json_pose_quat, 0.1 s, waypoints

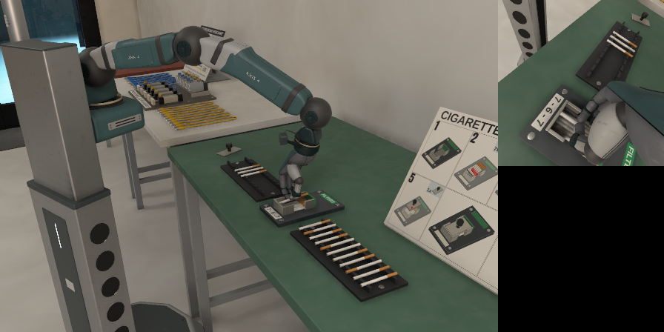R 191 -589 29, -38 -28 -88, 37 83 -42, 0, tips 18 38 107, 19 54 108, 7 44 69. Base. Camera -686 -1253 590, 68 62 -38, 66 -75 -6
{"arm": {"position": [0.191, -0.589, 0.029], "rotation": [0.154, -0.226, -0.944, 0.186], "gripper": 0.000, "thumb": [0.018, 0.038, 0.107], "index": [0.019, 0.054, 0.108], "middle": [0.007, 0.044, 0.069]}, "base": [0.000, 0.000, 0.000]}

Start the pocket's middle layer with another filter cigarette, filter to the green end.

{"arm": {"position": [0.192, -0.589, 0.021], "rotation": [0.153, -0.226, -0.944, 0.188], "thumb": [0.018, 0.040, 0.105], "index": [0.019, 0.052, 0.106]}}
